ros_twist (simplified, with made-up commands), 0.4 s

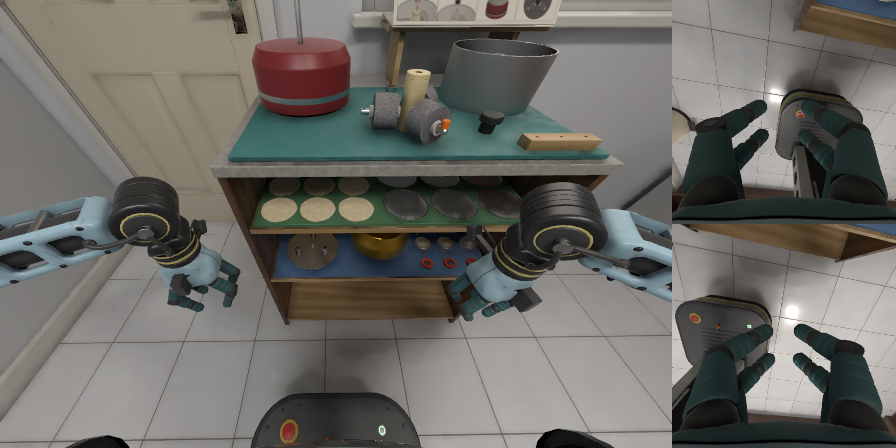R 305 -256 641, 0 -1 -100, 18 -98 1, 21, tips 19 -19 131, 19 18 131, -19 18 131, -19 -18 131. L 332 235 629, -3 0 -100, 16 -99 -1, 35, tips 19 25 131, 19 -26 131, -19 -26 131, -19 25 131. Base. Camera 131 -1 1044, 68 -1 -73, -1 -100 0

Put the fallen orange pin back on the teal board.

right_twist: {linear: {x: 0.000, y: 0.000, z: 0.000}, angular: {x: 0.00, y: 0.00, z: 0.00}}
right_gripper: {position: 0.020}
right_thumb: {thumb_x: 0.000, thumb_y: 0.000, thumb_z: 0.000}
right_index: {index_x: 0.000, index_y: 0.000, index_z: 0.000}
right_middle: {middle_x: 0.000, middle_y: 0.000, middle_z: 0.000}
right_ring: {ring_x: 0.000, ring_y: 0.000, ring_z: 0.000}
left_twist: {linear: {x: -0.070, y: -0.128, z: -0.151}, angular: {x: 0.10, y: 0.43, z: -0.29}}
left_gripper: {position: 0.015}
left_thumb: {thumb_x: 0.000, thumb_y: -0.020, thumb_z: -0.003}
left_index: {index_x: 0.000, index_y: 0.027, index_z: -0.007}
left_middle: {middle_x: 0.000, middle_y: 0.025, middle_z: -0.005}
left_ring: {ring_x: 0.000, ring_y: -0.025, ring_z: -0.005}
cmd_vel: {linear: {x: 0.000, y: 0.000}, angular: {z: 0.000}}
